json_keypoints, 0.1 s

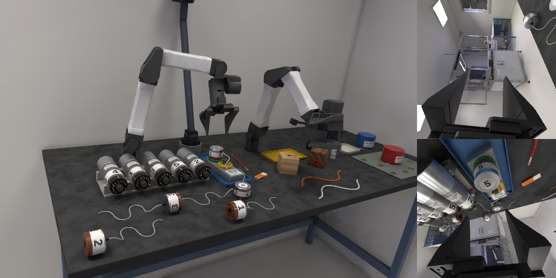R 199 4 159, 54 -11 -84, 20 98 1, 75. L 470 210 226, 54 -84 1, 15 8 -99, 75. Camera 1195 -638 541, -81 49 -33, 49 87 10
{"right": {"points": [134.8, 16.3, 259.6, 189.8, -42.9, 158.9, 209.1, 50.1, 159.5]}, "left": {"points": [404.8, 311.0, 225.5, 476.5, 214.0, 179.6, 462.6, 206.0, 273.3]}}

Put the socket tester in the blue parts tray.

{"right": {"points": [147.2, 6.0, 275.7, 201.5, -53.2, 174.8, 222.3, 39.1, 176.2]}, "left": {"points": [404.8, 311.0, 225.4, 476.3, 213.9, 179.5, 462.4, 205.9, 273.2]}}
